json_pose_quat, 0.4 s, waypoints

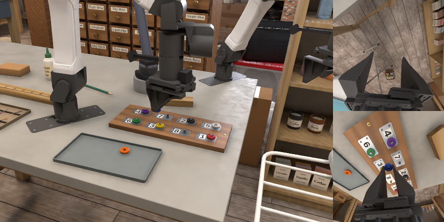R 219 -117 55, 1 4 -100, -36 93 3, 21. L 398 296 117, -4 3 -100, 8 100 3, 75. Camera 782 -509 388, -71 54 -45, 59 81 4
{"right": {"position": [0.219, -0.117, 0.055], "rotation": [0.008, -0.182, 0.983, 0.018], "gripper": 0.021}, "left": {"position": [0.398, 0.296, 0.117], "rotation": [0.019, -0.038, -0.999, -0.016], "gripper": 0.075}}

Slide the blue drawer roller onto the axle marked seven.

{"right": {"position": [0.220, -0.080, 0.046], "rotation": [0.010, -0.167, 0.986, 0.016], "gripper": 0.016}, "left": {"position": [0.398, 0.295, 0.117]}}
